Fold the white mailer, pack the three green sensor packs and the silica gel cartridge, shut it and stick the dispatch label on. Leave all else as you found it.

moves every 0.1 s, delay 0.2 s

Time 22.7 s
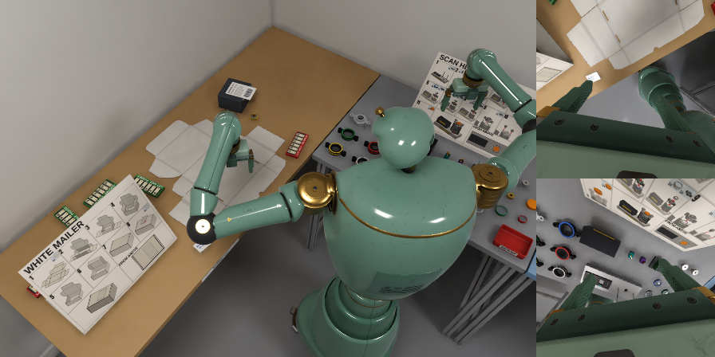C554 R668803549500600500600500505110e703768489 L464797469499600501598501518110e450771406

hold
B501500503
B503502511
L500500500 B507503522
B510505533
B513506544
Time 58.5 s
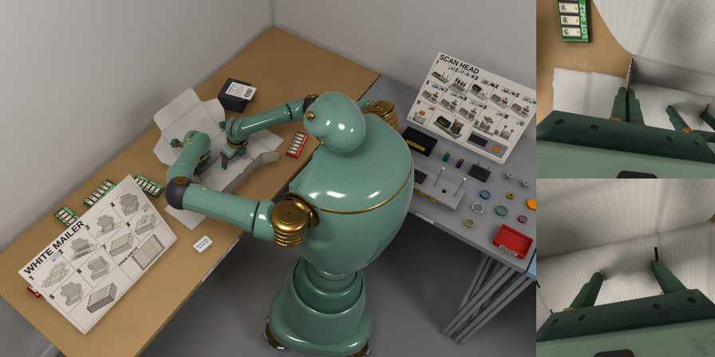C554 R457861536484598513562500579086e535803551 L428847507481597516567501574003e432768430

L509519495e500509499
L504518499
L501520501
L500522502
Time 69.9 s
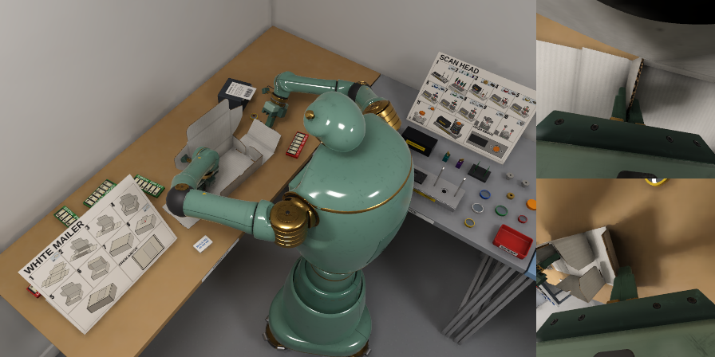C554 R491853565463583457555556562000e580805568 L432861504482597516568500573002e432775430

R489496491499502504511
R490489494500503505500 L502505500498501498500
R489486494499503506528 L502503500497501496500
R487486492499504507500 L502502500496501495500
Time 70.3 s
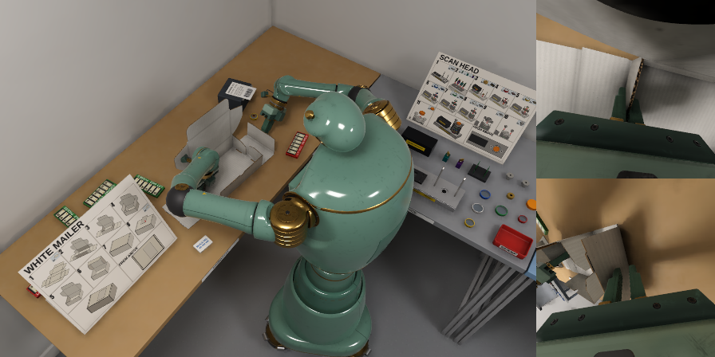C554 R487853562457579456552562559014e581807567 L432861504482597516568500574002e432775430

R486488490500505507522 L502501500496501495500
R484491487501505507500 L502501500496501495500
R482492485501505507500 L502501500496500495500
R480493483498505508500
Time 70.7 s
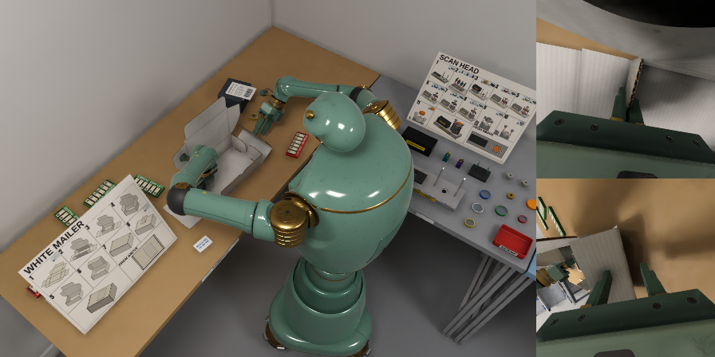C554 R482847558448574458550566556050e582808566 L432860504486598512568501574002e433774432

R479495481496505510504
R478498481500506507500 L502503500
R479500481505506502500
R481501482510504498500
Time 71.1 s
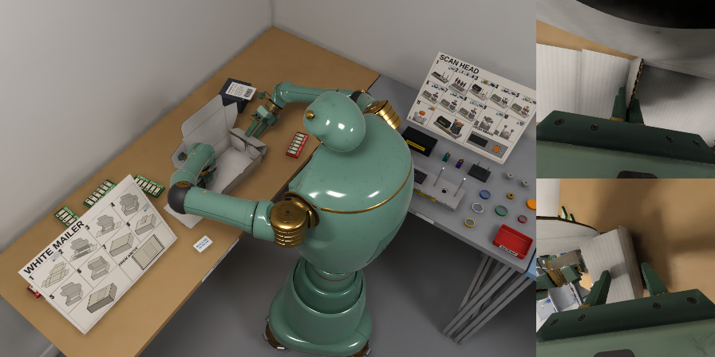C554 R474845551436566460545574551055e580812563 L432860504488599510567501574002e433774432

R484503484512503495500
R490504490512503494500
R496505495511503494504
R498505497510502494500
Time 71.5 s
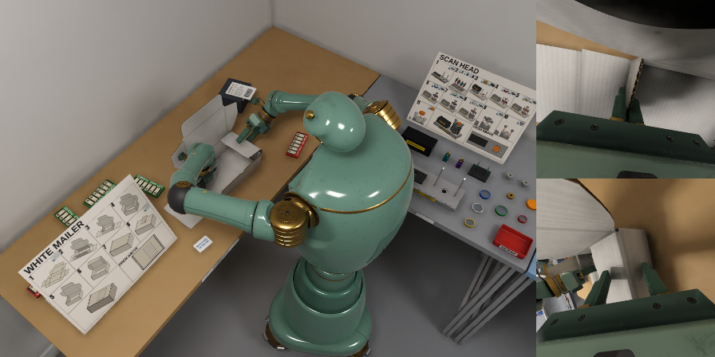C554 R466845544437573474551564557055e572813563 L432860504489599510567501574002e433774432

R498506498510501494500
R499506499510501494494
R500506500510501495491
R500506500510501496493
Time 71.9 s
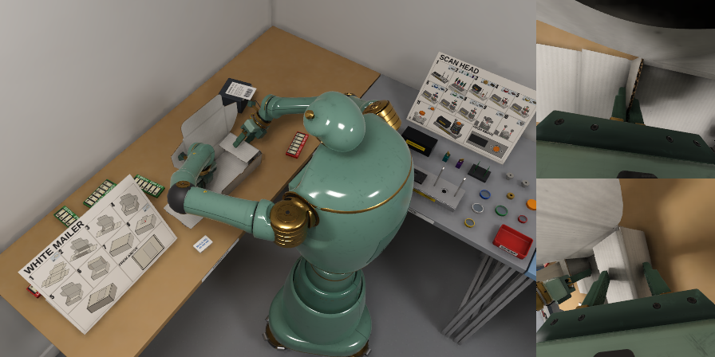C554 R466847543443581487557551564057e567812562 L432860504488599510567501574002e433774432

R500507500510502496490
R501508500511502496490
R502509501512502496490
R503509502513501495490
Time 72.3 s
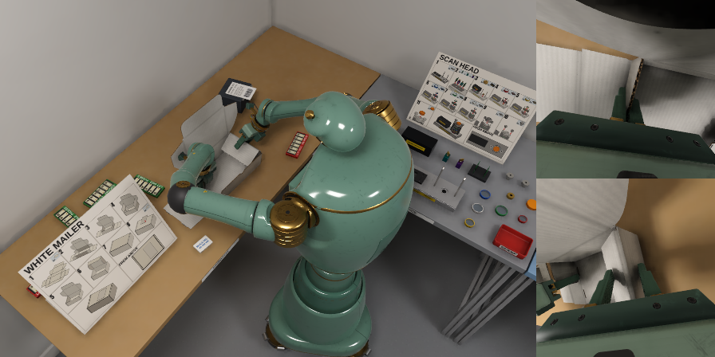C554 R466849544448585502562536569038e564811561 L432860504488599510567501574002e433774432

R503507503513501494490
R503505504512500495490
R503504503511500497490
R503503503510500495490
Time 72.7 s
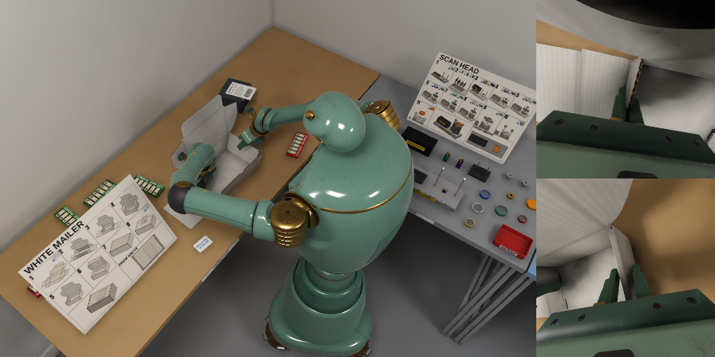C554 R468851546455587520566518573020e560812560 L432860504488599510567501574002e433774432

R503502501510500492493
R501501501506500493494
R501501500502500497495
R500501501500501499495
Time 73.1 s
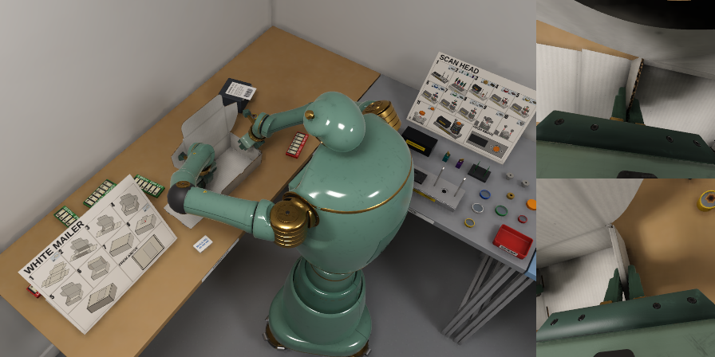C554 R469851546461586533566501575010e555812558 L432860504489599510567501574002e433774433

hold
hold
hold
hold
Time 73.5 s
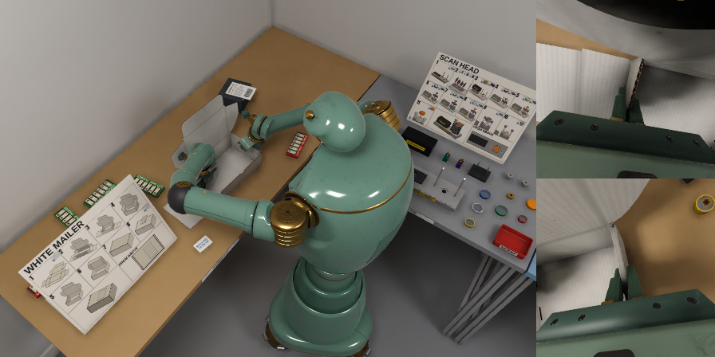C554 R469851546462587533565500576008e555812558 L432860504489599510567501574002e433774432

hold
R499501501500502500508
R499502501
R500507501500501500508
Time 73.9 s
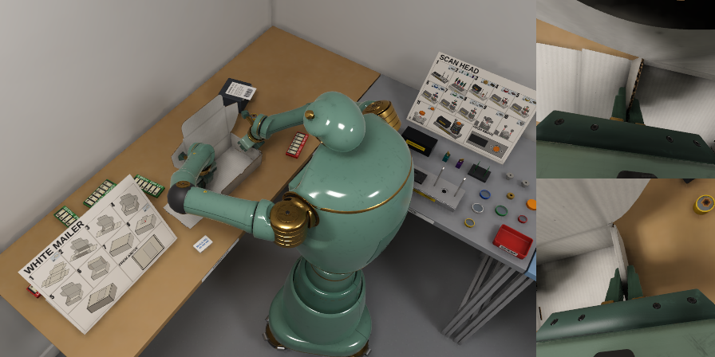C554 R469851546462587533565500576008e555812558 L432860504488599510567501574002e433774432

R500513501
R500518501500501499508
R500519500
R500517500
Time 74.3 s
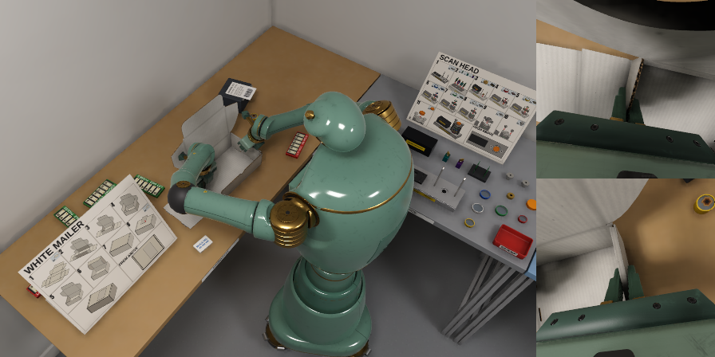C554 R469853546462586533566500575011e556813558 L433860504489599510567501574002e433774433

R500514500
R500511500
R500508500
R500508500
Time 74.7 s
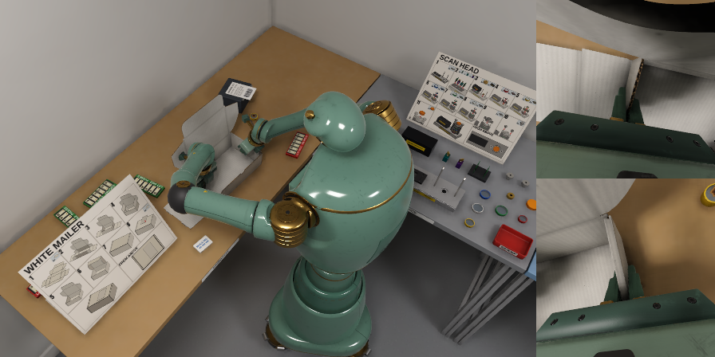C554 R469858547462587533566500575011e556814557 L433860504489599509568501574002e433774433

hold
hold
R500508500
R500510500
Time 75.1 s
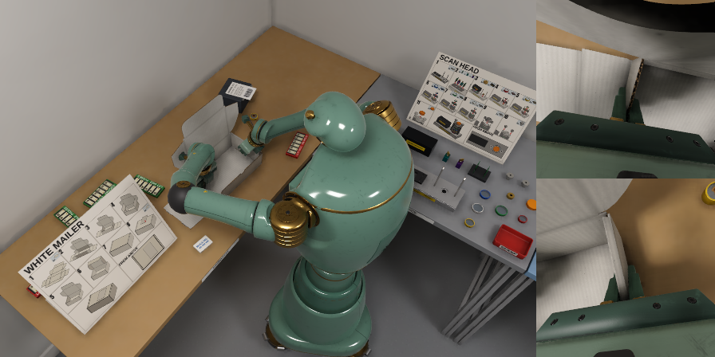C554 R469858547462587533566500575010e556814557 L433860504489599510568501574002e433774433

hold
R500510500
hold
R499510500
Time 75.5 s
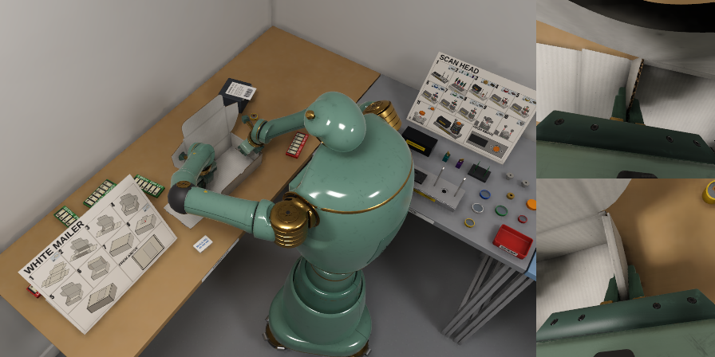C554 R469858547463587533566500575010e556814557 L433860504489599510568501574002e433775433

hold
hold
hold
hold
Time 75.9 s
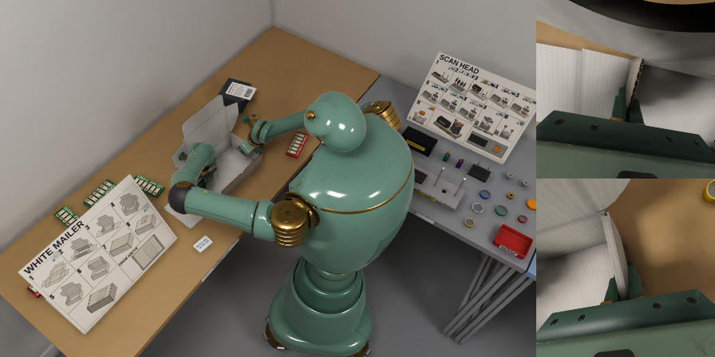C554 R469858547463587532566500575010e556814556 L433860504489599510568501574002e433775433

hold
R499510500
hold
hold
